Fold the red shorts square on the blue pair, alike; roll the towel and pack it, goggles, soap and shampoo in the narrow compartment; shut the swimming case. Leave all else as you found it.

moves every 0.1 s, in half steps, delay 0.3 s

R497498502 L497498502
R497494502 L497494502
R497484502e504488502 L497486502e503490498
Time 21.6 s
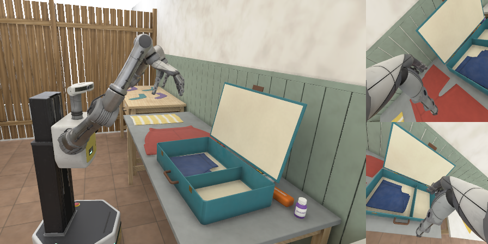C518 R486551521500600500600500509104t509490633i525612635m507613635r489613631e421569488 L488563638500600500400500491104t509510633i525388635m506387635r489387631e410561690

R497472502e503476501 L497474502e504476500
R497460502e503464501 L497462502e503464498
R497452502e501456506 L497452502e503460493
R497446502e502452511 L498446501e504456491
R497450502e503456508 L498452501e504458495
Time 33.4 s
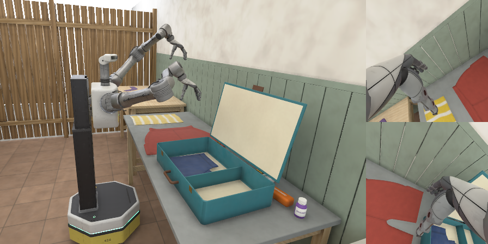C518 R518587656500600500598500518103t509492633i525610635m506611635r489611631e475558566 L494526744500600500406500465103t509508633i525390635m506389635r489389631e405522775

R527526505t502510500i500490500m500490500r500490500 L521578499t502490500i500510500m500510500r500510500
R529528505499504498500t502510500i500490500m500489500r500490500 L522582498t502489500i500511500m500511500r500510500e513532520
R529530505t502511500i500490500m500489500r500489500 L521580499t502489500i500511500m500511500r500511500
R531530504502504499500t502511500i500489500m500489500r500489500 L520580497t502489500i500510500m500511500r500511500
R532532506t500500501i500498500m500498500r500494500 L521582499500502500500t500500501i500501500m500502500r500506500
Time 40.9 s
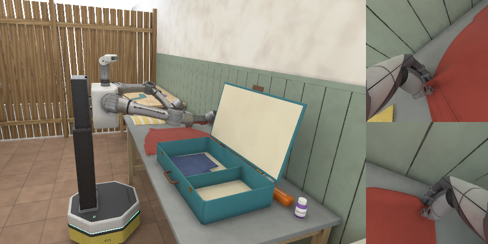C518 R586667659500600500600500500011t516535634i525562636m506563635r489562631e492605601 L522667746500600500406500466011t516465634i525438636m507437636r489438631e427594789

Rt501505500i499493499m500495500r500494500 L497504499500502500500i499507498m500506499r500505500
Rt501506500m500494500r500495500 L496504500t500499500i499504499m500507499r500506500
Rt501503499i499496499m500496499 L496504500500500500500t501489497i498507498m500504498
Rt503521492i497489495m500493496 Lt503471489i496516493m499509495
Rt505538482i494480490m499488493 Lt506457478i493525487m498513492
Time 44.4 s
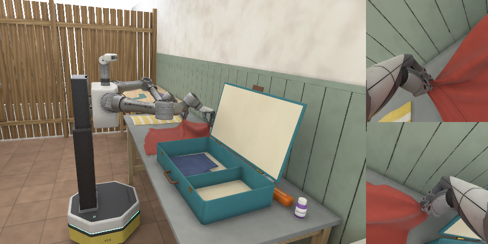C518 R551626647523597504596477515000t517541635i526554636m503555635r489551632e477582559 L510646742521598507408522467000t517461634i527445636m506444636r489449632e418586797

R488494496t507546473 Lt507454474
Rt507546473 Lt507454474
Rt507546473 Lt507454474
Rt507546473 Lt507454474
Rt507546473 Lt507454474
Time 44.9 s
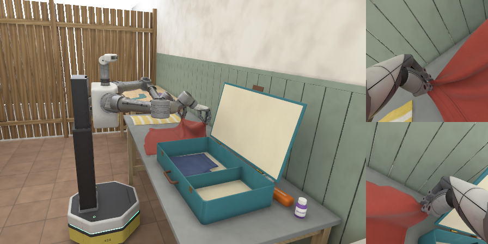C518 R547623645524597504595476517000t517541635i526554636m503554635r489551632e474580556 L509644741523597508409524467000t517461634i527445636m506444636r489449632e417586798

Rt507546473 Lt507454474 B497500500
Rt507546473 L498498501t507454474 B487500500
Rt507546473 Lt507454474 B472500500
Rt507546473 Lt507454474 B459500500
Rt507546473 Lt507454474 B449500499
Rt507546473 Lt507454474 B443500499
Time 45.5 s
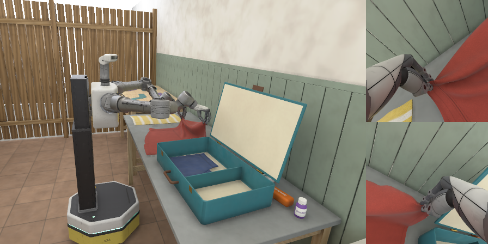C518 R544625644523597504596476517000t517541635i526554636m503554635r489551632e468580553 L506646741522597508408523467000t517461634i527445636m506444636r489449632e412586796

Rt507546473 Lt507454474 B441500499
Rt507546473 Lt507454474 B443500499
Rt507546473 Lt507454474 B449500500
Rt507546473 Lt507454474 B458500500
Rt507546473 Lt507454474 B471500499
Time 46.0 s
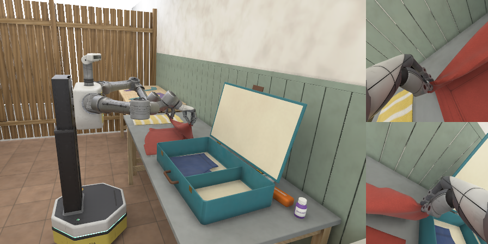C518 R513623632524597504596476516000t517541635i526554636m503554635r489551632e440580543 L475644728523597508409524468000t517461634i527445636m506444636r489449632e384586785

Rt507546473 Lt507454474 B485500499
Rt507546473 Lt507454474
Rt507546473 Lt507454474
Rt507546473 Lt507454474
Rt507546473 Lt507454474
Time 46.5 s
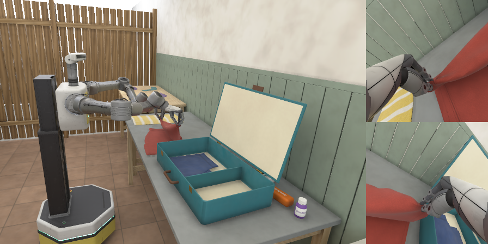C518 R500623627524597504596475516000t517541635i526554636m503554635r489551632e427580538 L462644723523597508409524468000t517461634i527445636m506444636r489449632e372586780

Rt507546473 Lt507454474
Rt507546473 Lt507454474
Rt507546473 Lt507454474
Rt507546473 Lt507454474
Rt507546473 Lt507454474
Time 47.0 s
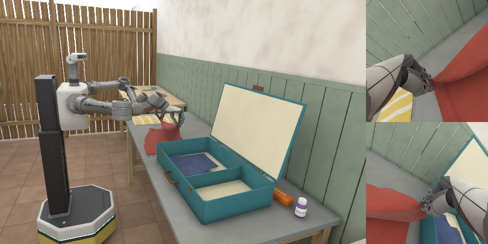C518 R500623627524597504596476516000t517541635i526554636m503554635r489551632e427580538 L463644724523597508408524468000t517461634i527445636m506444636r489449632e372586780

Rt507546473 Lt507454474
Rt507546473 Lt507454474
Rt507546473 Lt507454474
R492502498501498497500t507546473 L496500500501500497500t507454474
R486506497501496494500t507546473 L494500499501500494500t507454474
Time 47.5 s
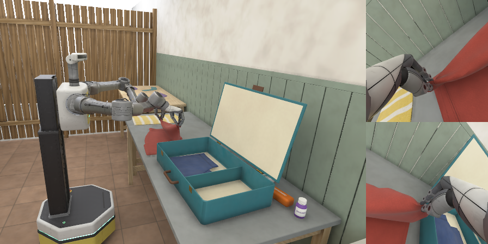C518 R500623627524597504596476516000t517541635i526554636m503554635r489551632e427580538 L463645724523597508408524468000t517461634i527445636m506444636r489449632e372586780

R479510492504494491500t507546473 L493502500503500493500t507454474
R472514489505492490500t507546473 L490504499504500491500t507454474
R465520489504488488500t507546474 L487506499503500489500t507454474
R462524488505488485500t507546474 L487508499504500488500t507454474
R462524488507488484500t507546474 L487508499504500488500t507454474
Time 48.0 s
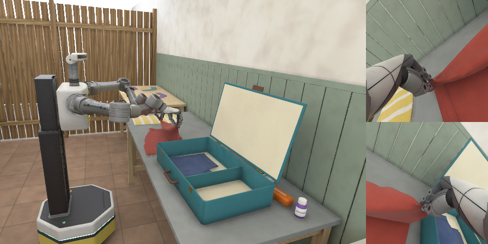C518 R496627625531595508593468521000t517541635i526554636m503554635r489551632e424582533 L462645723529595510410530468000t517461634i527445636m506444636r489449632e371589781

R462524488507486484500t507546473 L486508497504500488500t507454474
R461524487507486484500t507546473 L487508499506498487500t507454474
R461526487507488484500t507546473 L487508499504498488500t507454474
R461526487505488485500t507546473 L487508499504500488500t507454474
R462526488506486487500t507545473 L487508499504500488500t507454474e501518497
